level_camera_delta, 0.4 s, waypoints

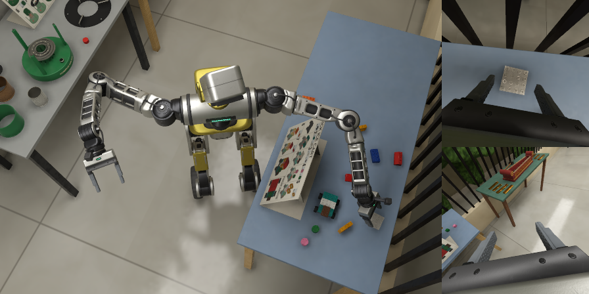R -476 1502 546, 30 57 -76, -93 0 -36, 82. L 584 1861 515, 43 87 -26, -51 0 -86, 84. Base. Camera 1914, -4 91 42, 100 4 0

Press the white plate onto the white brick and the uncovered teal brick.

R500500500 L505507497501501500500 B500500500
